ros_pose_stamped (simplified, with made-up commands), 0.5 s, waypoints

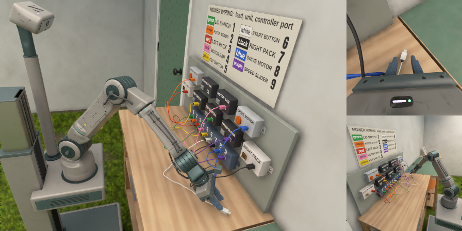R 589 -407 870, 58 -33 -75, -50 -87 0, 36. Base. Camera 196 -908 1562, 29 83 -48, 95 -29 7
pose: {position: {x: 0.5895, y: -0.4071, z: 0.8699}, orientation: {x: 0.903, y: -0.240, z: 0.344, w: 0.092}}
gripper: {position: 0.0359}
base: {forward: 0.0000, left: 0.0000, turn_left: 0.000}

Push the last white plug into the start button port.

pose: {position: {x: 0.6081, y: -0.4131, z: 0.8391}, orientation: {x: 0.898, y: -0.261, z: 0.338, w: 0.106}}
base: {forward: 0.0002, left: 0.0000, turn_left: 0.000}
